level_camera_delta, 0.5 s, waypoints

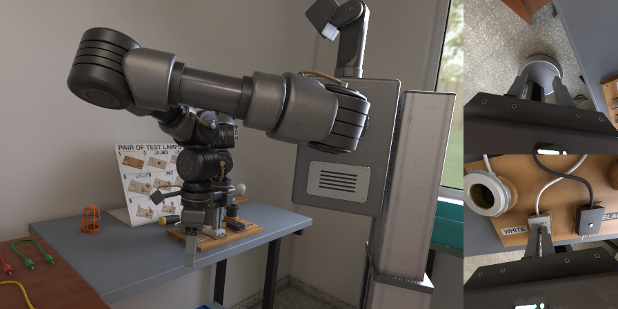R -17 354 975, 0 100 0, 63 0 78, 6. L -64 320 676, 0 100 0, -3 0 100, 50. Base. Camera 403, 1 12 99, 100 -9 0

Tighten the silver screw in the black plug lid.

R501500500500600500494 L500500500500500500500 B500500500
